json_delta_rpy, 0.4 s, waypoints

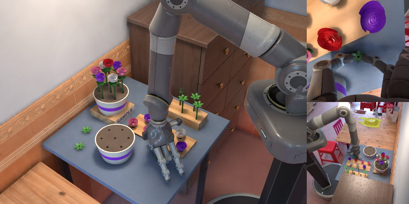R 421 -159 790, -1 5 -100, -32 94 5, 21, tips 0 -22 158, 30 123 158, 0 22 161, -30 125 157. Base. Camera 574 713 1827, -11 -75 -65, -99 15 0

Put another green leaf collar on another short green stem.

{"arm": {"position": {"x": -0.3, "y": 0.1, "z": -1.7}, "rotation": {"roll": 0.0, "pitch": 0.1, "yaw": 0.0}, "grip": 0.05, "thumb": {"thumb_x": 0.0, "thumb_y": -0.6, "thumb_z": -1.7}, "index": {"index_x": 0.0, "index_y": -5.6, "index_z": 4.4}, "middle": {"middle_x": 0.0, "middle_y": -7.2, "middle_z": -3.3}, "ring": {"ring_x": 0.0, "ring_y": -9.5, "ring_z": 7.3}}}
